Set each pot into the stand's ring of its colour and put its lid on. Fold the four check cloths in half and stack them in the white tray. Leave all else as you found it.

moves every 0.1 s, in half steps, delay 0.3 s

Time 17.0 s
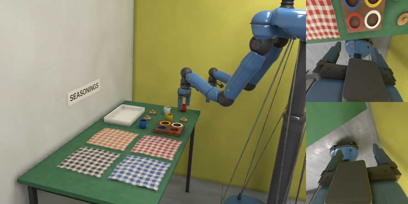C518 R626667793500600500557500582094e677614732 L560650695500600500556500583094e614614641

hold
B501500501
B504499502
R500500500 L500500500 B507497504
B511496506
B515495508
B518495510
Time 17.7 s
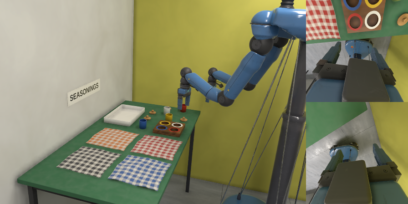C518 R624667794500600500556500583094e676614732 L560649695500600500556500583094e613614641

B521494512
B523493514
B526492515
B528491516
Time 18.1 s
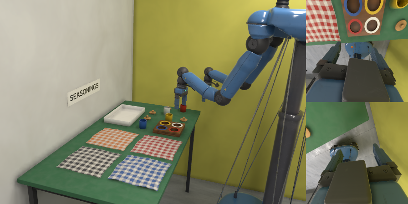C518 R614667798500600500554500584094e667614739 L552650698500600500553500585094e608614645

B530490517
B532490519
B534490520
B534490520
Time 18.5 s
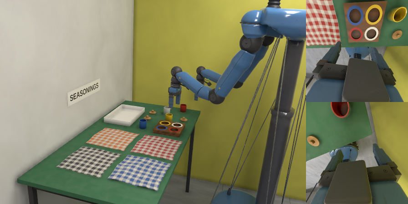C518 R601667804500600500550500587094e658614746 L543650701500600500550500587094e602614650

B535489520
B535489520
B535489520
B534490519
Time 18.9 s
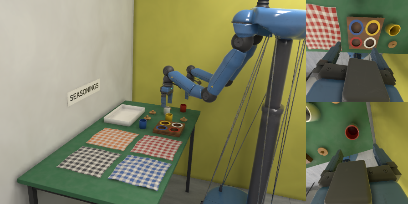C518 R579667811500600500544500590094e638614758 L528650705500600500544500590094e589614658

B533490519
B532490518
B530491518
B528491517
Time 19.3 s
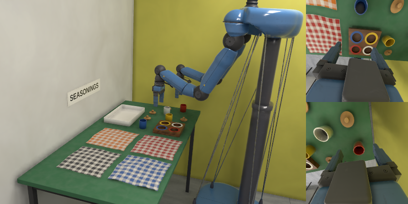C518 R561667816500600500539500592094e625614765 L517650707500600500539500592094e581614663

B525492515
B523493513
B520494511
B518494510
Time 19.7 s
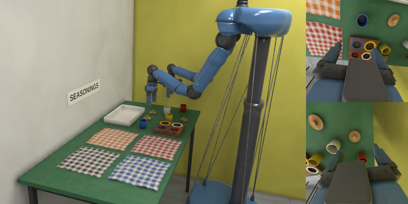C518 R543667820500600500534500594094e610614772 L505650709500600500534500594094e571614669

B514495508
B511497506
B507498504
hold
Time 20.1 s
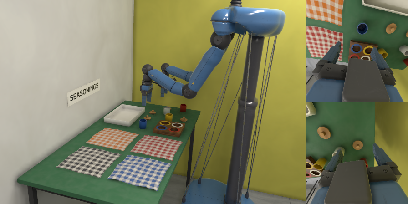C518 R531667822500600500530500595094e597614778 L496650709500600500530500595094e563614672

hold
hold
L502508502
L499522506500500500495
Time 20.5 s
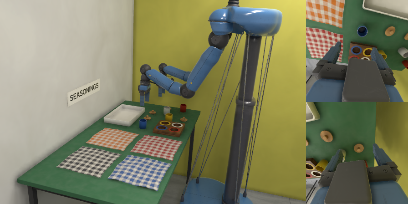C518 R528667822500600500530500595094e595614779 L495650710500600500530500596094e562614673

L496544512
L496562516500500500491
L498568516
L498568516502500502495
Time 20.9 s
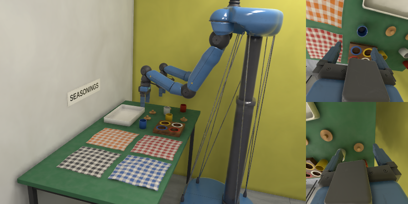C518 R529667822500600500530500595094e595614779 L495655711500600500530500596094e563614673

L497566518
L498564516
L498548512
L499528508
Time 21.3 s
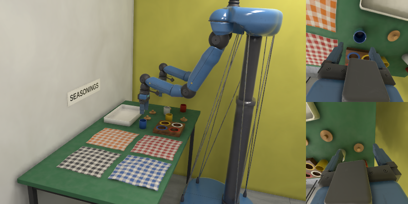C518 R528667822500600500530500595094e595614779 L494669714500600500530500596081e563614674

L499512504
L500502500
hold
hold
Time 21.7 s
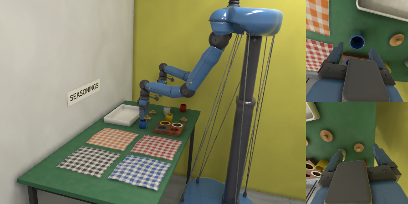C518 R528667822500600500530500595094e595614779 L493678716500600500530500596081e562614675

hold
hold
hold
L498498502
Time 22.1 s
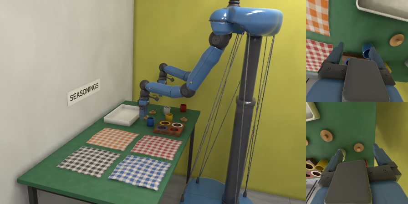C518 R529667822500600500530500595094e595614779 L494678716500600500530500596081e562614675

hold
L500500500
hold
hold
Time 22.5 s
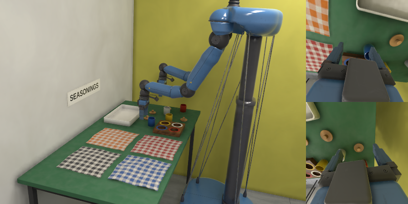C518 R529667822500600500530500595094e595614779 L493678717499600500530500596081e562613675

L507498505
L516498513
L529498523
L540498530
L545498535
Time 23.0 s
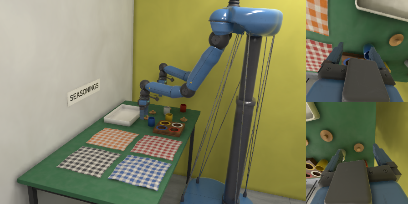C518 R528667822500600500530500595094e595614779 L495678718500600500530500596081e563614675

L543500535498500498500
L540512530
L533528525
L520542515
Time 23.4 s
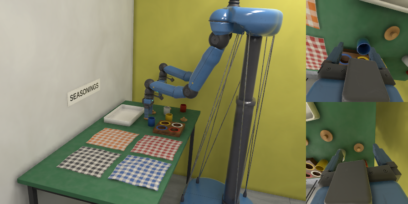C518 R529667822500600500530500595094e595614779 L503678724499600500530500596081e567615676

L507548505
L502538500
L500524500
L500510500
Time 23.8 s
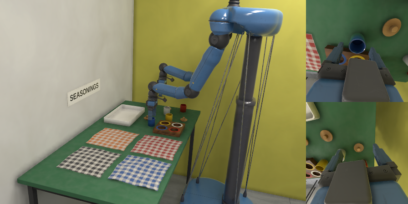C518 R529667822500600500530500595094e595614779 L509685729500600499530501596081e569615678

hold
hold
L500500498500500500493
hold
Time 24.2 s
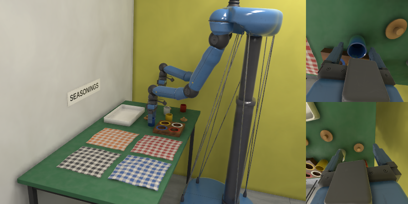C518 R529667822500600500530500595094e595614779 L509689729500600500530500596081e568615678

L500500500
hold
L500498500500500500493
L500498500500500500493
L500500500500500500493
L500500500500500500493
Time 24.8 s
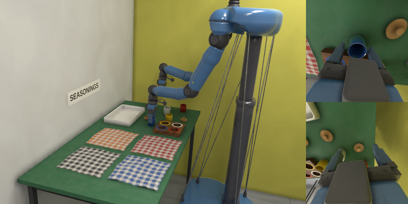C518 R528667822500600500530500595094e595614779 L509690729500600499530500596074e568615678

L500500500500500500493
L500498500500500500493
L500498500500500500493
L502500500502500500493
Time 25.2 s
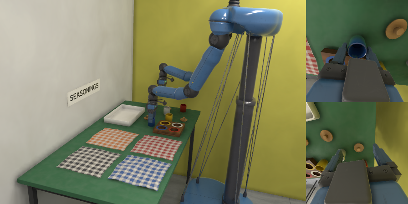C518 R529667822500600500530500595094e595614779 L508690729501600499530500596060e568615678

hold
L500498498500500500493
hold
L500500500
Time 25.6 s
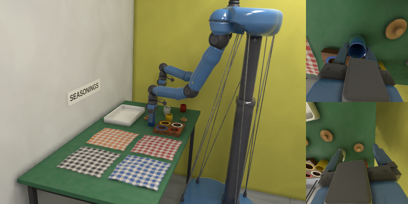C518 R528667822500600500530500595094e595614779 L508690729500600500530500596053e568615678

hold
hold
L500488500
L500474500
L502452498
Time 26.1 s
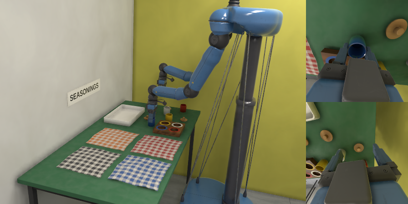C518 R529667822500600500530500595094e595614779 L509690729500600500530500596053e568615678

L505436495500498502500
L518444476
L533462459
L541482446
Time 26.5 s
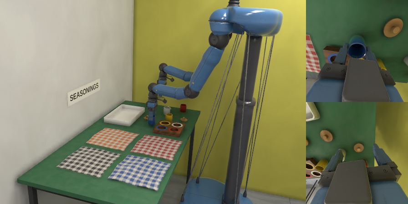C518 R528667822500600500530500595094e595614779 L509684729500600500530500596053e569616677

L544494440
L544500438
L544504440
L541516446
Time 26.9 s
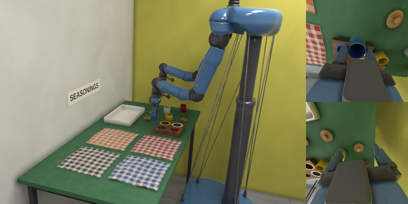C518 R529667822500600500530500595094e595614779 L516675719499600500529500596053e580620667

L533528455
L518530474
L505524493
L500514498
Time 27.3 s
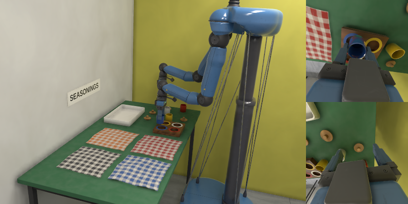C518 R529667822500600500530500595094e595614779 L524676708499600500529500596053e589622660

L500504500
hold
hold
L500502500
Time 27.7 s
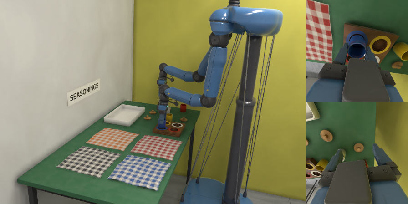C518 R529667822500600500530500595094e595614779 L527682704500600500529500596053e592623658

L500508500
L500512500
L500514500
L500516498
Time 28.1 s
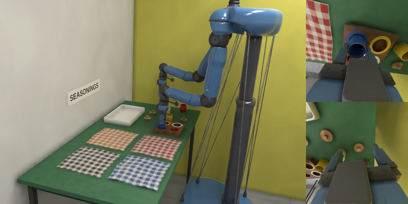C518 R529667822500600500530500595094e595614779 L527682704500600500529500596053e592623658

L502516498
L500512500
L500508500
hold
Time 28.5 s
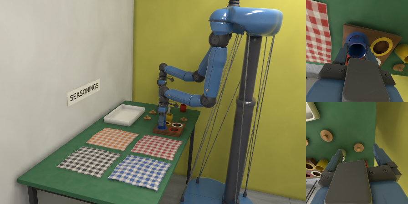C518 R528667822500600500530500595094e595614779 L527685704500600500529500596053e592623658

hold
L500504500500500500519
hold
hold
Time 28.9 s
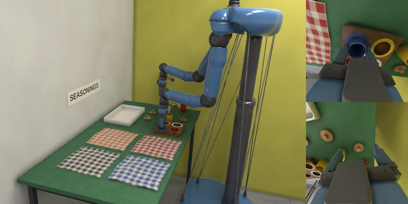C518 R529667822500600500530500595094e595614779 L527687704500600500529500596053e592623658

hold
hold
hold
hold
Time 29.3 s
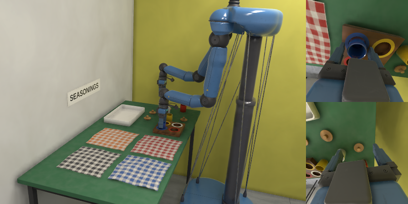C518 R529667822500600500530500595094e595614779 L527688704500600500529500596072e592623658

hold
L500486498
L502470500
L503448505500502498500
L504432513
L512448538
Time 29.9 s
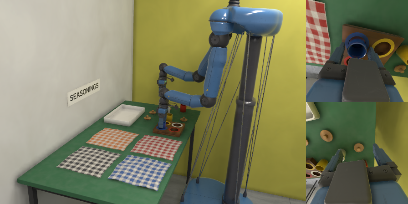C518 R529667822500600500530500595094e595614779 L527686704500600500529500596072e592623658

L522476566500500500503
L526494579
L528500581
L528502583
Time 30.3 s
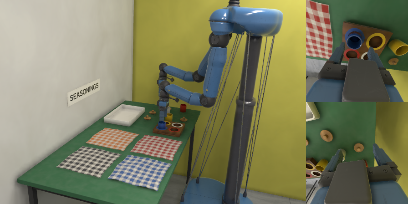C518 R529667822500600500530500595094e595614779 L528675708500600500530500596072e591623659

L526502583
L526500581
L528502579
L526508577502500498503
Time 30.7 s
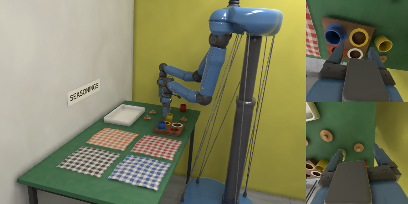C518 R528667822500600500530500595094e595614779 L534674726500600500530500596075e586622666

L523516572
L515522545
L505522517
L502514502
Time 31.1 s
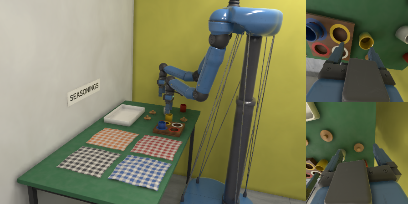C518 R529667822500600500530500595094e595614779 L540675744500600500529500596075e582619677

hold
L500500498
hold
L500500500
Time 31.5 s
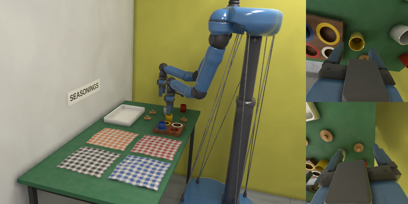C518 R529667822500600500530500595094e595614779 L542680751501600500530500596078e581618681

L500508500
L500520500500500502497
L498530500
L498536500
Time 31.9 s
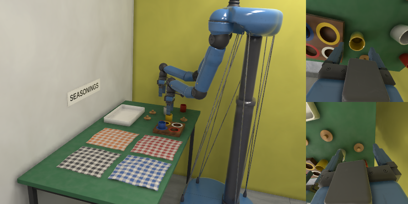C518 R529667822500600500530500595094e595614779 L542680751501600501530499596078e581618681

L500532500
L500522500
L500512500
hold
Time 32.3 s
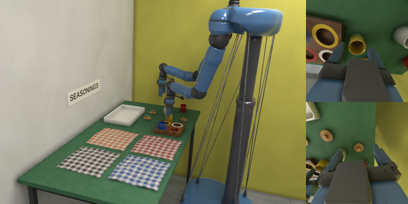C518 R529667822500600500530500595094e595614779 L541687751500600500530500596075e581617682

hold
L500498500498500500493
hold
hold
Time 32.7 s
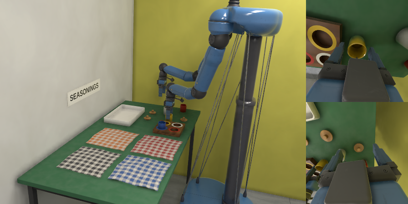C518 R529667822500600500530500595094e595614779 L541689751500600500530500596075e581617682

hold
hold
L500500500500500500493
hold
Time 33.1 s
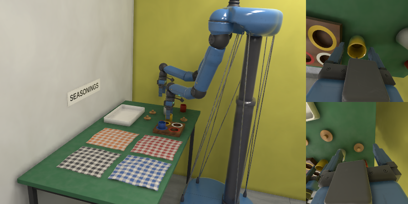C518 R529667822500600500530500595094e595614779 L541689751500600500530500596075e581617682

L500500500500500500493
hold
L500498500502500500493
hold
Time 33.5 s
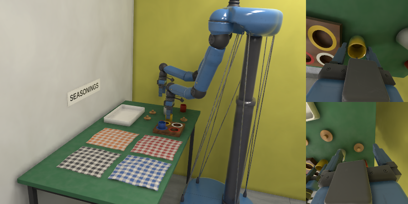C518 R529667822500600500530500595094e595614779 L541689751500600499530501596061e580617683

L500500500500500500493
hold
hold
L502486500
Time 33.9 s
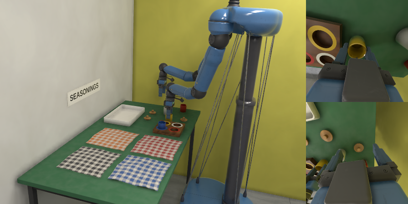C518 R529667822500600500530500595094e595614779 L541689751500600500530500596053e581617682

L500472498
L499450494
L496434487
L489444464
L481466440
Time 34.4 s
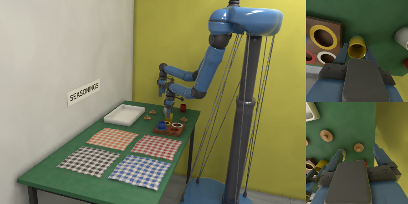C518 R528667822500600500530500595094e595614779 L541685750500600500530500596053e581618681

L477486426
L475498423
L477514430
L479526440
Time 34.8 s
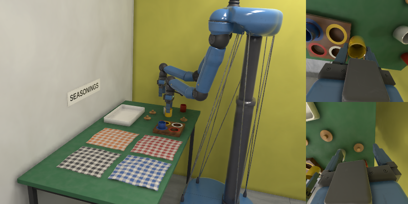C518 R529667822500600500530500595094e595614779 L538675741500600500530500596053e583620673

L487530464
L496526487
L500514498
hold
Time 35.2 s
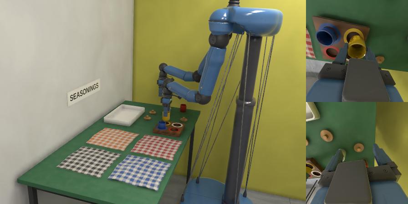C518 R528667822500600500530500595094e595614779 L533679726500600500530500596053e586622666

hold
hold
L500502500
L500508502
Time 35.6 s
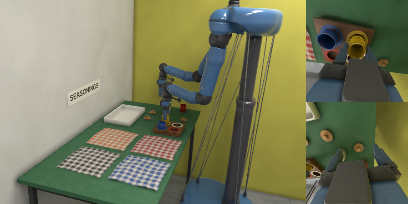C518 R529667822500600500530500595094e595614779 L533681726500600500530500596053e586622666

L500512502
L500514500
L498514500
L498516500
L500512500
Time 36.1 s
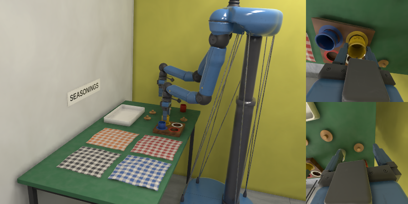C518 R529667822500600500530500595094e595614779 L533684726500600500530500596053e586622666

L500508500
hold
hold
L500502500500498502519
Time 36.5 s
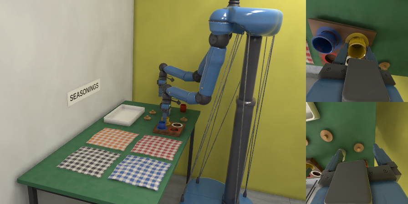C518 R528667822500600500530500595094e595614779 L533687726500600500530500596053e586622666

hold
L500502500500500500500
hold
hold
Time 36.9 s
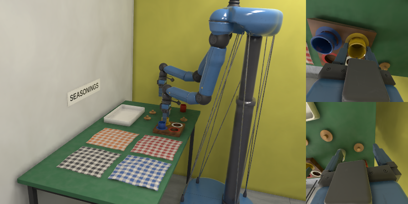C518 R529667822500600500530500595094e595614779 L533687726500600500529500596053e586622666

L500498500
hold
hold
hold
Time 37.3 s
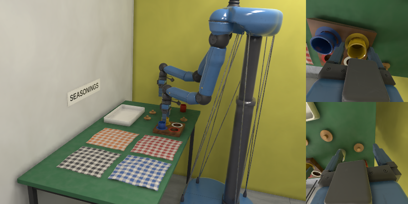C518 R528667822500600500530500595094e595614779 L533687726500600500529500596072e586622666

L500488500
L500474500
L504452501
L509436505500500500495
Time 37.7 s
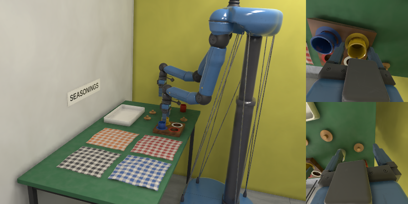C518 R529667822500600500530500595094e595614779 L533686726500600500529500596072e586622666

L529452523
L550478540500500500493
L561494550500500498494
L563500550500500498494
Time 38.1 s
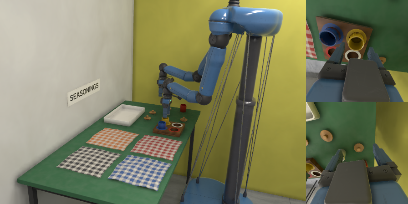C518 R528667822500600500530500595094e595614779 L535676727499600500529500596072e587622666

L561504550
L561504550500500500497
L561504548
L561504548500500500495
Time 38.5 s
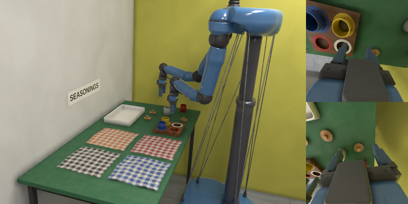C518 R529667822500600500530500595094e595614779 L548675738500600500529500596059e588621668

L561504550
L559508548502502498495
L539512532
L515508510
